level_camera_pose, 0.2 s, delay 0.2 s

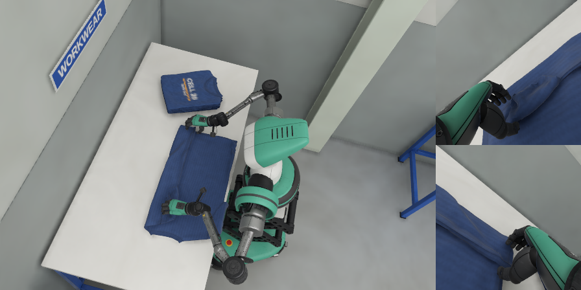R 70 1766 1175, -26 96 6, -93 -26 24, 50, tips 15 14 125, 21 79 125, 4 79 125, -12 80 122, -27 81 109. L -18 1761 682, -26 96 7, 93 26 -24, 51, tips 15 -14 124, 21 -79 125, 4 -79 125, -13 -80 121, -27 -82 109. Base. Camera 2623, 10 85 52, 99 -12 0
R518941544474596506407474524050t500500500i500500500m500500500r500500500l500500500 L495940421474596507593526476051t500500500i500500500m500500500r500500500l500500500 B500500500

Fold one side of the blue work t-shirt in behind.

R520937543486599504404486525050m501500500l499500500 L498935420486599504596514475051m500499500
